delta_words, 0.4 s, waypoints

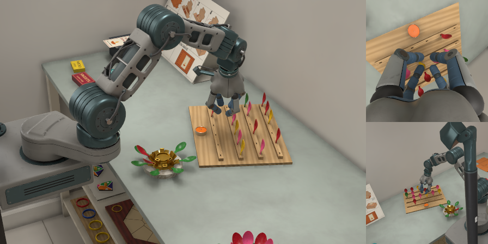R 147 971 1656, 0 95 31, 87 -15 47, 27, tips 0 -23 157, 23 0 158, 0 23 157, -23 0 158. Base. Camera 1085, 1 53 85, 100 -1 0

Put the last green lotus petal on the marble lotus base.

R right 61 up 2 away 136 tipnear 17 ccw 15 tipright 20 open 1t500500500i500500500m500500500r500500500 B500500500
